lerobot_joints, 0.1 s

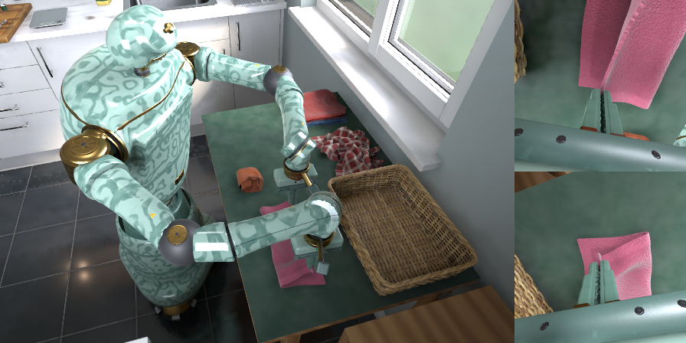R joints 96 25 -76 63 -141 117 56, 656 -203 66, 0 0 -100, -86 -52 0, 3. L joints 103 5 -91 74 122 -107 44, 557 -17 57, -1 0 -100, -86 -52 0, 3. Torso joints 195. Base. Camera 677 -641 840, -24 65 -72, 94 33 -2
{"right_j1.pos": 96.5, "right_j2.pos": 25.1, "right_j3.pos": -76.1, "right_j4.pos": 62.6, "right_j5.pos": -141.0, "right_j6.pos": 117.1, "right_j7.pos": 55.5, "right_grip.pos": 3, "left_j1.pos": 102.7, "left_j2.pos": 5.2, "left_j3.pos": -91.3, "left_j4.pos": 74.2, "left_j5.pos": 122.3, "left_j6.pos": -107.0, "left_j7.pos": 44.2, "left_grip.pos": 2, "t1.pos": 195.4, "forward.pos": 0.0, "left.pos": 0.0, "turn_left.pos": 0.0}

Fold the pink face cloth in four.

{"right_j1.pos": 94.7, "right_j2.pos": 20.6, "right_j3.pos": -75.9, "right_j4.pos": 54.5, "right_j5.pos": -141.3, "right_j6.pos": 112.7, "right_j7.pos": 54.3, "right_grip.pos": 0, "left_j1.pos": 99.8, "left_j2.pos": 5.6, "left_j3.pos": -91.1, "left_j4.pos": 71.0, "left_j5.pos": 118.5, "left_j6.pos": -105.3, "left_j7.pos": 40.0, "left_grip.pos": 2, "t1.pos": 195.4, "forward.pos": 0.0, "left.pos": 0.0, "turn_left.pos": 0.0}
